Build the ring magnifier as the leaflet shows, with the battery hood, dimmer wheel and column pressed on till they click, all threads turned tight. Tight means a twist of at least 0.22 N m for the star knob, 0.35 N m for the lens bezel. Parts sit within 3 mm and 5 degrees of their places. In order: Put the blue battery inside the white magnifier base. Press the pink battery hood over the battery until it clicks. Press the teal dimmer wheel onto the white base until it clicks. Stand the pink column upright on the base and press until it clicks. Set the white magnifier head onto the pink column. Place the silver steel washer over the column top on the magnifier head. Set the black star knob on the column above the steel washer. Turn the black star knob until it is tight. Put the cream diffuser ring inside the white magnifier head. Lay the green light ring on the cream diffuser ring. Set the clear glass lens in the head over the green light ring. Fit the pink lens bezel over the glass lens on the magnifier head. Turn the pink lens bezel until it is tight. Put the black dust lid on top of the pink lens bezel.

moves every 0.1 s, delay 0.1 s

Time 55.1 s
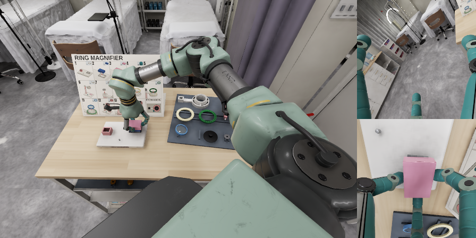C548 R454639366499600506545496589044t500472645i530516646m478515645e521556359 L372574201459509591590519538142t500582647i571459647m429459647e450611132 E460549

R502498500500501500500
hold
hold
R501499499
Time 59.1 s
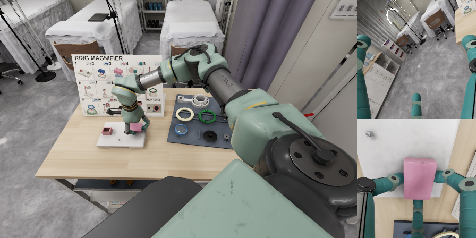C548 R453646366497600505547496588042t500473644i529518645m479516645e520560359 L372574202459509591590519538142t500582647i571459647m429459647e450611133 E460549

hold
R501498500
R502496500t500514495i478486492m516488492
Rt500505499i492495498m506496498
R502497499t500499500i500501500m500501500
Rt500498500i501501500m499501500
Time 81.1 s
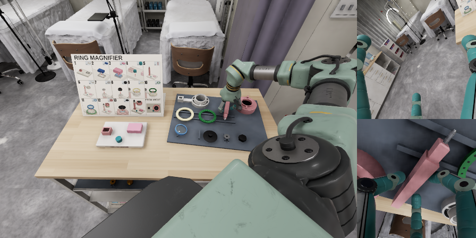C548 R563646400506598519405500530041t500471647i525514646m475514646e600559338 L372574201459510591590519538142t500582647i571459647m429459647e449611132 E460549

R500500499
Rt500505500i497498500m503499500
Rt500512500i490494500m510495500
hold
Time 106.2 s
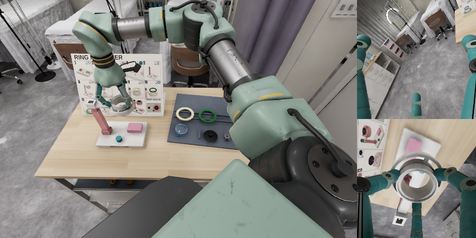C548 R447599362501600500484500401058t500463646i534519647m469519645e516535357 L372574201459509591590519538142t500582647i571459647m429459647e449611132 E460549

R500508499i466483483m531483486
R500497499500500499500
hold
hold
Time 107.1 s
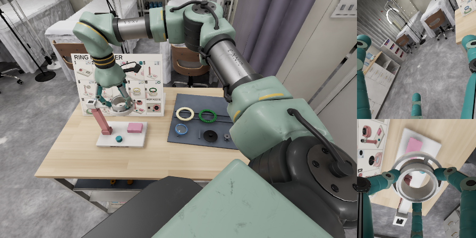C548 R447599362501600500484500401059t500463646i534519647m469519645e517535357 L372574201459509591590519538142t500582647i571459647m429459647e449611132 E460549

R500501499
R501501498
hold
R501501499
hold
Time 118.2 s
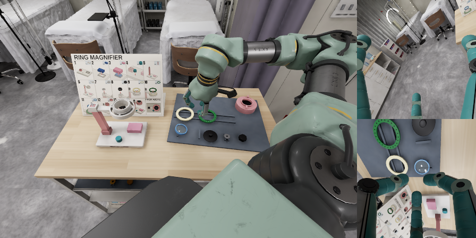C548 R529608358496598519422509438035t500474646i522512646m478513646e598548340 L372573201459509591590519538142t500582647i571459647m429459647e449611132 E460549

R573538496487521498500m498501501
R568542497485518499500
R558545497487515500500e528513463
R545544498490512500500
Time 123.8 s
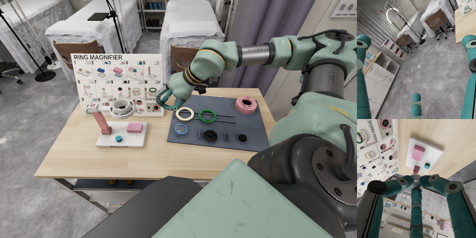C548 R481597360439578512484502401013t500486646i512507646m488507646e587544348 L372573201459510591590519538142t500582647i571459647m429459647e449611132 E460549

R428484502507475492500
R428485502506476485500
R431486502505479479500
R436488501505481475500
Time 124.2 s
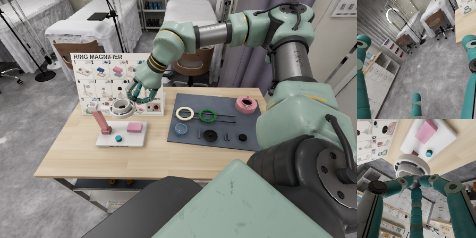C548 R458592361449586501513509401013t500486646i512507646m488507646e557532358 L372573201459510591590519538142t500582647i571459647m429459647e449610132 E460549

R441490500504483473500
R446491499504485474500
R450493499503487475500
R454495500503488479500
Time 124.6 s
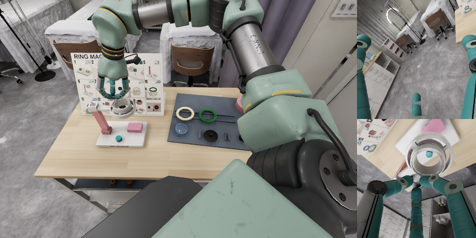C548 R440590361478598498533506406012t500486646i512507646m488507646e522522355 L372573201459510591590519538142t500582647i571459647m429459647e449610132 E460549

R458497500503490483500
R463499500502491487500
R469501500502493490500
R474504500502494494500
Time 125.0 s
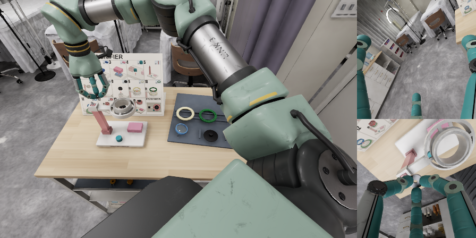C548 R425590362498600499545500411013t500486646i512507646m488507646e497522346 L372573201459510591590519538142t500582647i571459647m429459647e450610132 E460549

R479507500501495496500
R487512501
R493514501
R499511501501499500500
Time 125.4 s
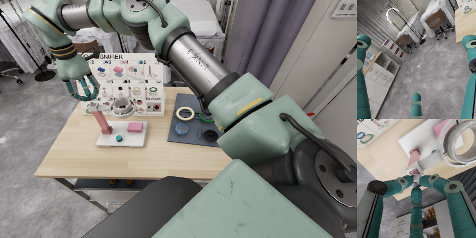C548 R421595362501600499548499412013t500486646i512507646m488507646e488527341 L372573201459510591590519538142t500582647i571459647m429459647e450610132 E460549

hold
hold
hold
hold
R501499498
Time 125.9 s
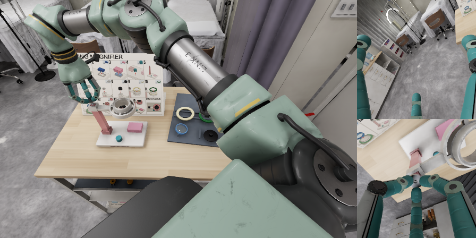C548 R420596362500600500549500413013t500486646i512507646m488507646e487527341 L372573201459509591590519538142t500582647i571459647m429459647e450610132 E460549

R501500497
R501501496
R501502497
R502503499
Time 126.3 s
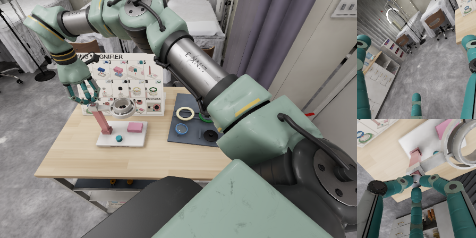C548 R420596361500600500549500413013t500486646i512507646m488507646e487527341 L372573201459509591590519538142t500582647i571459647m429459647e450610132 E460549

R502505500
R502506500
R502507499499500500500
R502499500500500500500
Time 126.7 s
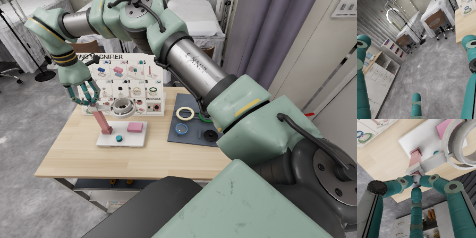C548 R420597361500600500549500413013t500486646i512507646m488507646e487528342 L372573201459509591590519538142t500582647i571459647m429459647e449610132 E460549

hold
hold
hold
hold
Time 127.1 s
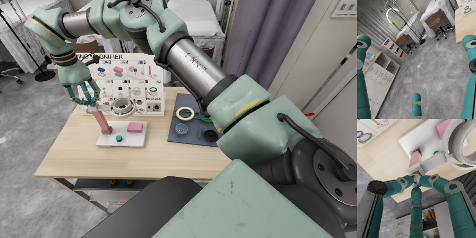C548 R420597361500600500549500413013t500486646i512507646m488507646e487528341 L372573201459509591590519538142t500582647i571459647m429459647e450610132 E460549

hold
R502499499499500500500
R502500499
hold
R502501499
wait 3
R501500500
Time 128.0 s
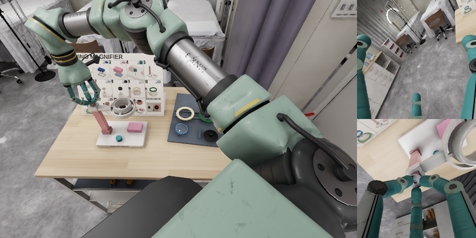C548 R420597361500600500549500413013t500486646i512507646m488507646e487528341 L372573201459509591590519538142t500582647i571459647m429459647e450610132 E460549

hold
R502499499
R503498499
hold
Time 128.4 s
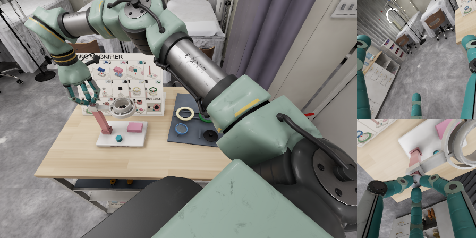C548 R420597361500600500549499413013t500486646i512507646m488507646e487528341 L372573201459509591590519538142t500582647i571459647m429459647e450610132 E460549

R503498500
R502497499
hold
R501499498
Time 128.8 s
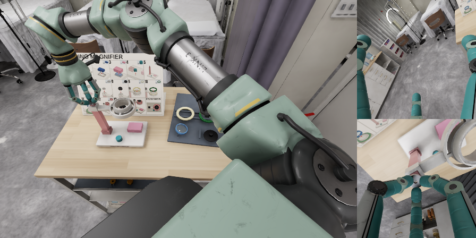C548 R420596361500600499549499413013t500486646i512507646m488507646e487528341 L372573201459509591590519538142t500582647i571459647m429459647e450610132 E460549

hold
R502502499
R502502500
R502502500
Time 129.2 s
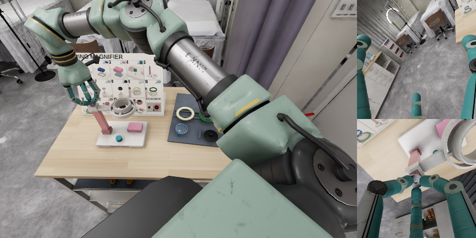C548 R420597361500600500549500413013t500486646i512507646m488507646e487528341 L372573201459509591590519538142t500582647i571459647m429459647e450610132 E460549

R502503500
R502502500
R501501501
R501500501
hold
R500498501
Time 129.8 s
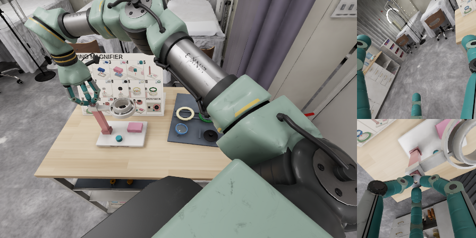C548 R420597361500600500549499413013t500486646i512508646m488507646e487528341 L372573201459509591590519538142t500582647i571459647m429459647e450610132 E460549

R501499501
R501498501
R503497501
R503498501
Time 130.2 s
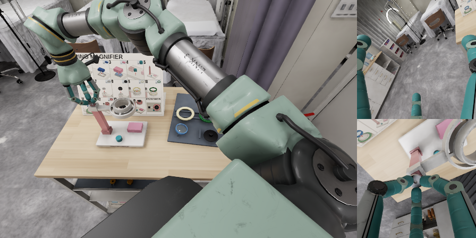C548 R420597361500600499549499413013t500486646i512508646m488507646e487528341 L372573201459509591590519538142t500582647i571459647m429459647e450610132 E460549

R503500501
R502501500
R502502500
R501502499
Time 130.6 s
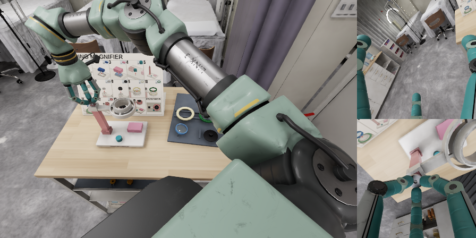C548 R420597362500600500549499413013t500486646i512508646m488507646e487528341 L372573201459509591590519538142t500582647i571459647m429459647e450610132 E460549

hold
R502502499
R502501499
R503500499
hold
R503498499
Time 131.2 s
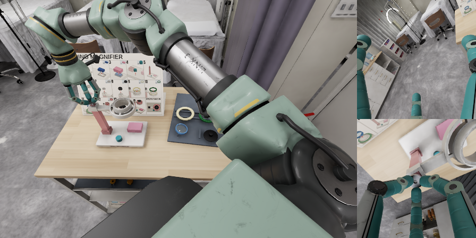C548 R420597362500600500549500413013t500486646i512507646m488507646e487528341 L372573201459510591590519538142t500582647i571459647m429459647e450610132 E460549

R504498498
hold
R504497498
hold
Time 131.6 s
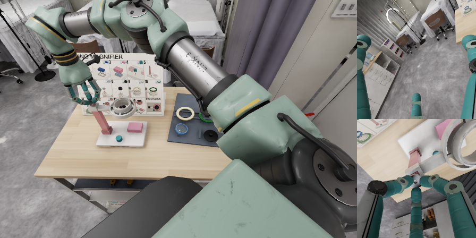C548 R421597361500600499549499413013t500486646i512507646m488507646e488528341 L372573201459509591590519538142t500582647i571459647m429459647e450610132 E460549

R503499498
R502500499
R502501499
R502502500
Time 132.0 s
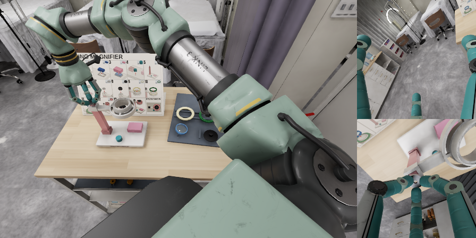C548 R421597361500600500549499413013t500486646i512508646m488507646e488528342 L372573201459509591590519538142t500582647i571459647m429459647e450610132 E460549

R502502500
R502503500
R501502501
R500501500
R500500499
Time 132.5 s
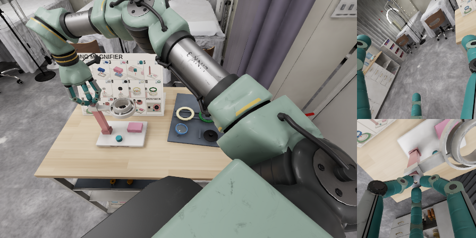C548 R421597361500600500549500413013t500486646i512508646m488507646e488528342 L372573201459509591590519538142t500582647i571459647m429459647e449610132 E460549

R501500499
R501499498
R500499498
R499498498
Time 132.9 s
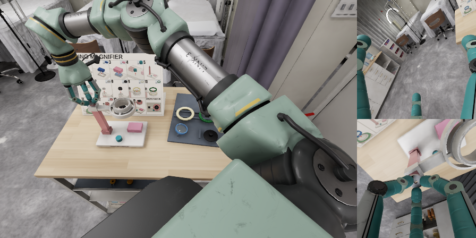C548 R420597361500600500549499413013t500486646i512508646m488507646e488528341 L372573201459509591590519538142t500582647i571459647m429459647e450610132 E460549

R499497498
R500498498
R501499499
R502501500
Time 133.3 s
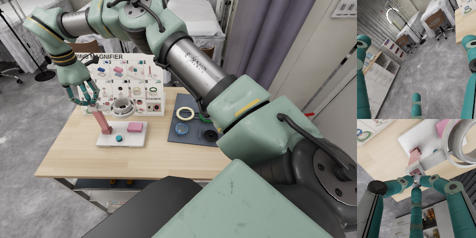C548 R420597360500600499549499413013t500486646i512508646m488507646e487528341 L372573201459509591590519538142t500582647i571459647m429459647e450610132 E460549

R502502500
R502502500
hold
R503502501
R502501501
R502500502
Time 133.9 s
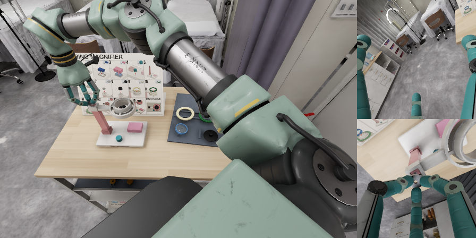C548 R420597360500600500549500413013t500486646i512508646m488507646e487528341 L372573201459509591590519538142t500582647i571459647m429459647e450610132 E460549

R501500502
R501499502
R502499502
R502499501
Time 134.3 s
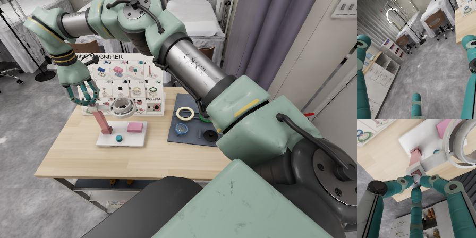C548 R419597361500600499549499413013t500486646i512508646m488507646e486528341 L372573201459509591590519538142t500582647i571459647m429459647e450610132 E460549

R501498501
R501498501
R502499501
R502500500
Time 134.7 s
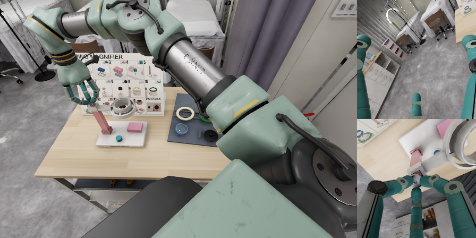C548 R419597361500600499549499413013t500486646i512508646m488507646e486529341 L372573201459509591590519538142t500582647i571459647m429459647e450610132 E460549

R503501500
R502502499
hold
R502501499
R502500500
R502499500
R503499500
R503498501
R504498501
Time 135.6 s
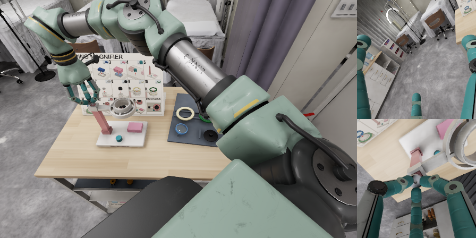C548 R420597362500600499549499413013t500486646i512508646m487507646e487528341 L372573201459509591590519538142t500582647i571459647m429459647e450610132 E460549

hold
R503500500
R502501499
R502502499
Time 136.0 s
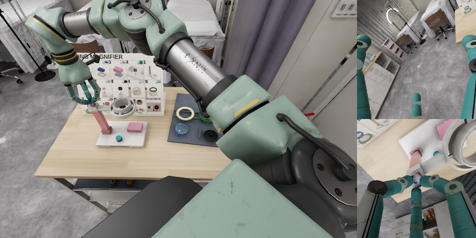C548 R420597362500600499549499413013t500486646i512508646m487507646e487528341 L372573201459509591590519538142t500582647i571459647m429459647e450610132 E460549

R501502499
R501502500t500504498i496497497m506497497
R501501500t500503499i497497498m504498498
R501501500
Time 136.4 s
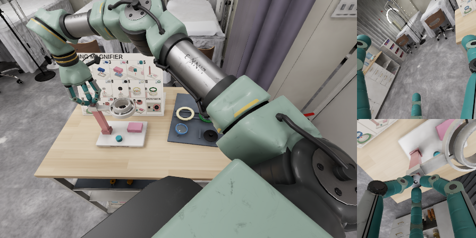C548 R420598362500600499549499413013t500486646i512508646m488507646e487529341 L372573201459509591590519538142t500582647i571459647m429459647e450610132 E460549

R502502500
hold
R502502500
hold
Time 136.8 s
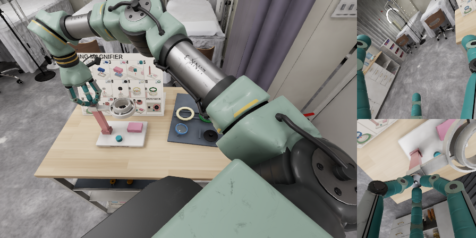C548 R420599362500600499549499413013t500486646i512508646m488507646e487530341 L372573201459509591590519538142t500582647i571459647m429459647e450610132 E460549

R502502499
hold
R502502500
R501502500
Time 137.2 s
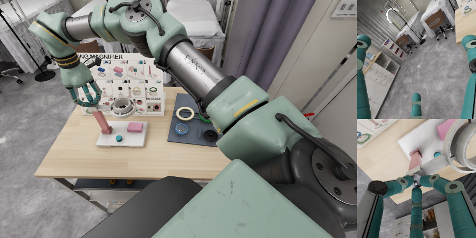C548 R420600362500600499549499413013t500486646i512507646m488507646e487530342 L372573201459509591590519538142t500582647i571459647m429459647e450610132 E460549

R501502500
R501502499
R502502499
R502503499t500504498i495497497m505496497
